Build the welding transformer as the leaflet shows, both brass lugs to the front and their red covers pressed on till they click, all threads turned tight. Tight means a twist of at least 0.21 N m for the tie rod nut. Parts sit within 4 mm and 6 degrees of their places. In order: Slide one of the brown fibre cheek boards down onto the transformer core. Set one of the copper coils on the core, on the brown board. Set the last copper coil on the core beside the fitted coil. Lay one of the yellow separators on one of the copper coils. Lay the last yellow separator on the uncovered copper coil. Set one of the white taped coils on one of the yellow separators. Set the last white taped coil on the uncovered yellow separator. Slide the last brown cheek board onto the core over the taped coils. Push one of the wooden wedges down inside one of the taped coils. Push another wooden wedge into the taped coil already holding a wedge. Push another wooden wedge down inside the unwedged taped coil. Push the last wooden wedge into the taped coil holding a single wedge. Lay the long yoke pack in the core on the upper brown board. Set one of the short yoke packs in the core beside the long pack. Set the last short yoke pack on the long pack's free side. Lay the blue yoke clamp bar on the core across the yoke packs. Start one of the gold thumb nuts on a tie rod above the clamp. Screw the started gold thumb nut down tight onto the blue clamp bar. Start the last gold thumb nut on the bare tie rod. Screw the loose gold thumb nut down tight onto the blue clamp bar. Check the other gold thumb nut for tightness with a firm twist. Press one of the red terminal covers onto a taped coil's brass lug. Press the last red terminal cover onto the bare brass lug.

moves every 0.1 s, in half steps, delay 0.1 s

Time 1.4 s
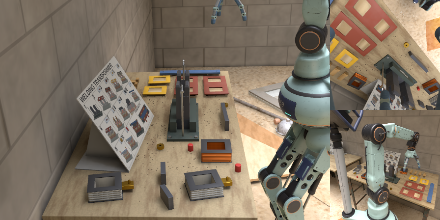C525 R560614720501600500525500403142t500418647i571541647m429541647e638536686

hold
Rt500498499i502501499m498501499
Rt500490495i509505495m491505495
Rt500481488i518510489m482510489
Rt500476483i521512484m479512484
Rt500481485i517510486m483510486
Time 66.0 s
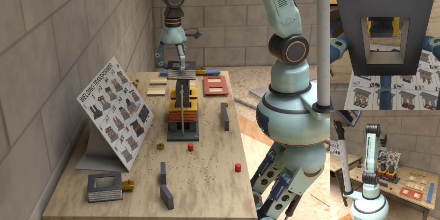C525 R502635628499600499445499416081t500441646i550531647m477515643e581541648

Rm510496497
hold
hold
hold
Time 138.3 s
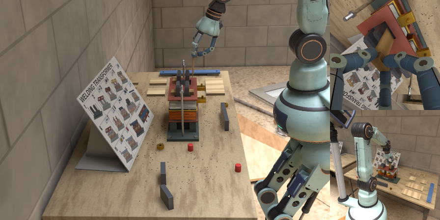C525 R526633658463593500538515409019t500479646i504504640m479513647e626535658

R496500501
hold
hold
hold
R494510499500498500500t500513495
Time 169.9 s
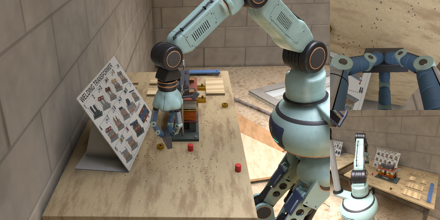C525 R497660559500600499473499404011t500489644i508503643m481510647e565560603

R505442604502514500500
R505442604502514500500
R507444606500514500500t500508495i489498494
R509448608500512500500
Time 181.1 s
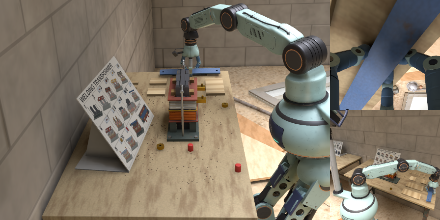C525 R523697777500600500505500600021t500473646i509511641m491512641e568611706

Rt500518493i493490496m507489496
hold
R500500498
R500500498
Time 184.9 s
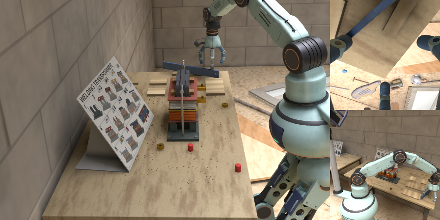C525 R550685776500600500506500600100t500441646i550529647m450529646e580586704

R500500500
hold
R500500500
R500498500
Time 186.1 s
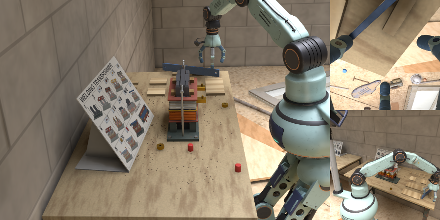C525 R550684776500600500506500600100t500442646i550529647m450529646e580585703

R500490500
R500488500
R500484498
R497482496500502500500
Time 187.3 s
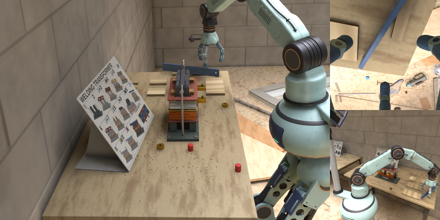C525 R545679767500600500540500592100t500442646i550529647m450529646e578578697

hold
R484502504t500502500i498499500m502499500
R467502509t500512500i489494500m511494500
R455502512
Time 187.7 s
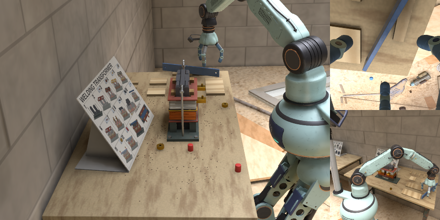C525 R543679768500600500541500591098t500443646i549528647m450529646e577580698

R453504513500498502500i490494500m511494500
R451504513t500509500i490494500m510494500
R454504515t500511500i490494500m510494500
R454512515t500511500i490494500m510494500
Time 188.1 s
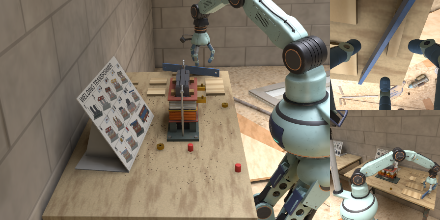C525 R533679770500600500541500591069t500457647i536521647m464521647e572588700

R458520516t500502500i497498500m503498500
R468528515t500508498i489494497m511494497
R479534509t500503499i496498499m503498499
R490536503t500510497i488493496m511493496
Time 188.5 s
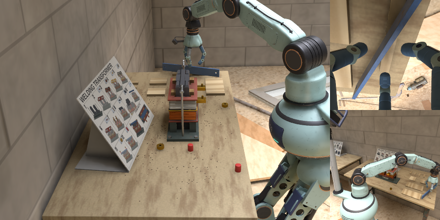C525 R524684774500600500541500591048t500466646i527515646m473516645e569600703

R498532500t500500501i499499501m501499501
R500518500t500507499i491495498m509495498
Rt500497502i507504503m494504503
Ri506504502
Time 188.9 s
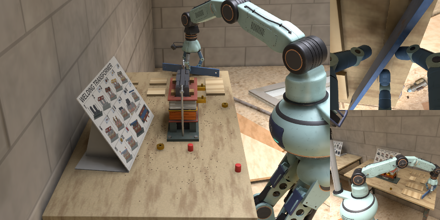C525 R524690774500600500541500591034t500472645i520511645m479512644e568602704

Rm493504502
Rt500504500i497498500m503498500
Rt500505500i496497500m504497500
hold
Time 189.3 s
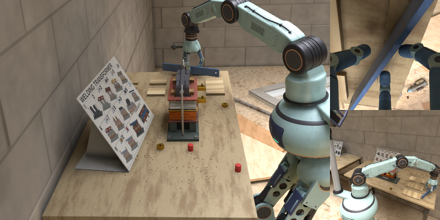C525 R524690774500600500541500591045t500469646i526515647m474515647e568602704

Rt500504500i496498500m504498500
Rt500504500i496498500m504498500
Rt500504500i496498500m504498500
Rt500504500i496498500m504498500
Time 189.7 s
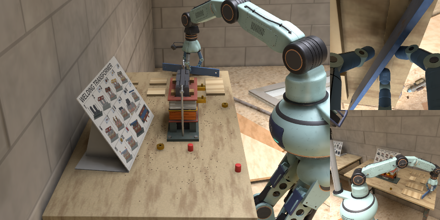C525 R524689774500600500541500591031t500476646i520511647m480512647e568602704

Rt500504500i496498500m504498500
Rt500504500i496498500m504498500
Rt500504500i496497500m504498500
Rt500504500i496497500m504497500
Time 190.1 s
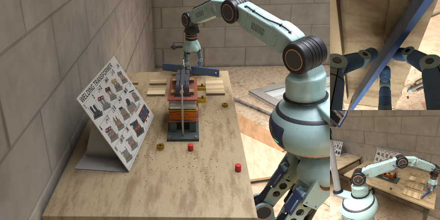C525 R524689774500600500541500591022t500481646i516509647m484509647e568602704

Rt500504500i495497500m504497500
Rt500504500i495497500m505497500
Rt500504501i499500500m505497500
Rt500500501i501500499m505497499
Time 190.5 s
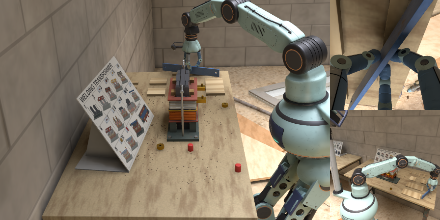C525 R524689774500600500541500591013t500485646i512507647m487507647e568602704

Rm506496499
Rt500499499m506496499
Rm505496499
Rt500506498i496498499m505496497
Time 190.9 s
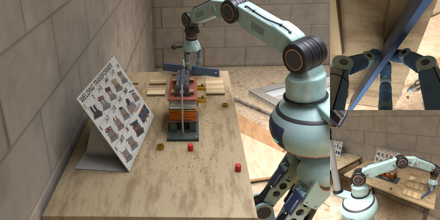C525 R524689774500600500541500591011t500484647i513507646m492506648e568602704

Rt500514494i487493493m513491490
Rt500520490i479488486m520487483
Rt500520488i480487485m521484482
Rt500520489m519485484
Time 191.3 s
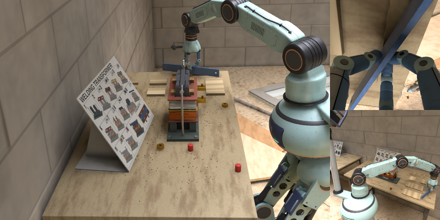C525 R524690774500600500541500591003t500487646i508506644m497505645e568602704

hold
hold
R500492500
R500486500
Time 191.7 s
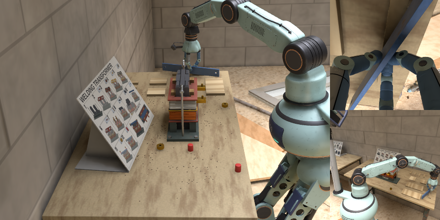C525 R524690774500600500541500591003t500487646i507506644m497505645e568602704

R501480496498498500500
R505478489494494503500
R511484478486490504500
R519486465479484507500m519485484
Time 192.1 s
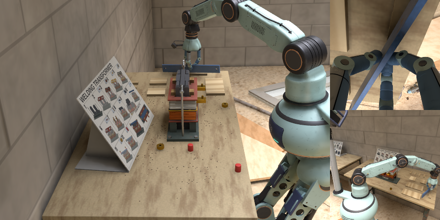C525 R525687771498600495537505593003t500487647i507506644m497505645e569600704

R522490456475482508500
R524492456475480508500
R522496454475480508500
R522496454473480508500
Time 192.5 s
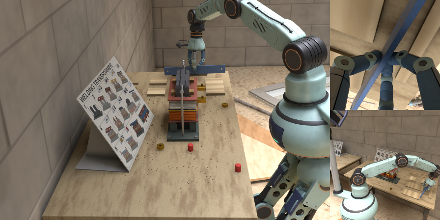C525 R529686761495597476522525594003t500487647i507506644m497506645e572597704

R524496454473480508500
R522498456475482508500
R517502465480484505500
R513506476486488504500
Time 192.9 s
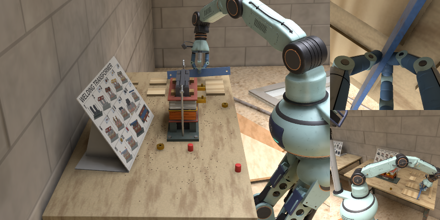C525 R534687751495591458508542590003t500487647i507506644m497506645e574598706

R506514487490494503500
R503518495
R502510500
hold
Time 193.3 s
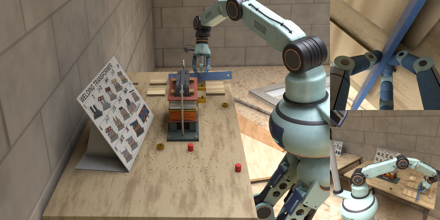C525 R535690749495589454505546589003t500487647i507506644m497506645e574600707

R500498500
hold
R500500500t500515492i486491491m515488489
R498498498504500499500t500505498i495497498m505496497
R493494497508500499500t500499500i501501500m499501500
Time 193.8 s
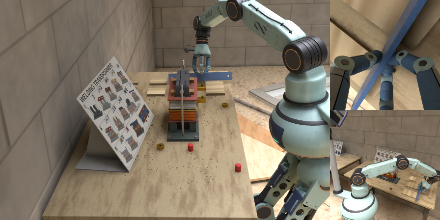C525 R535690750495589455505545589003t500487647i507506644m497506645e574600707

R493496495510500499500t500497500i503501500m497501500
R497500496512498498500t500495499i504502499m496502499
R500502500514498498500t500483499i516508501m480509499
R500504502514498498500t500473500i529515502m465516499
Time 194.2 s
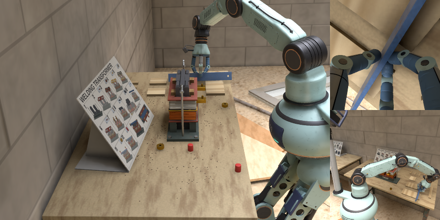C525 R534690749496593462504538592012t500483647i511508644m493508645e573594703

R500506502514498498500t500474500i531516501m463517499
R500508502516500498500t500484500i527513499m469513497
R498506502518500497500t500494500i519508498m480507497
R498504502518498497500i513504498m488502498
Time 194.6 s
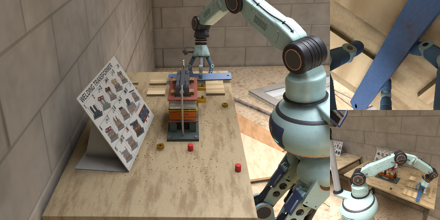C525 R534692750497596473504527596083t500455647i543526646m455528644e572589700

R500506502518498499500i507501499m495498500
R501510504518498499500i493496501m508495503
R501510506518498497500i489495502m513495503
R499510506520498497500i489495502
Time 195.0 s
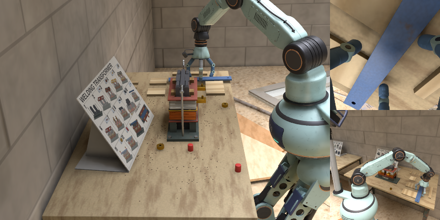C525 R534693751498599484503516599091t500455647i550528645m448527644e571585697

R499510506520498497500m507497501
R501510504518498497500
R501510504512498500500
R499506504
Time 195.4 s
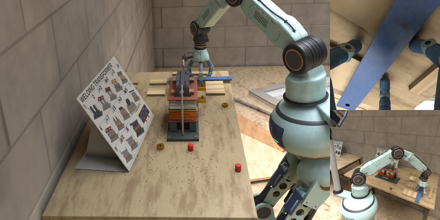C525 R534696753500600499501501600075t500455647i540523647m460522646e570582694

R501504504m501500500
R500502502
hold
hold
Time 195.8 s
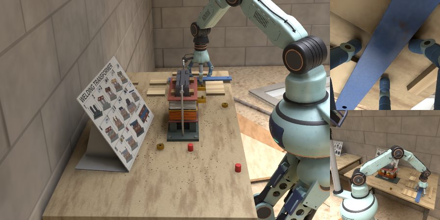C525 R534697753500600500501500600075t500455647i540523647m461522646e570582694

hold
hold
Rt500501500
R500502498m501500501
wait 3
R499494496500504500500
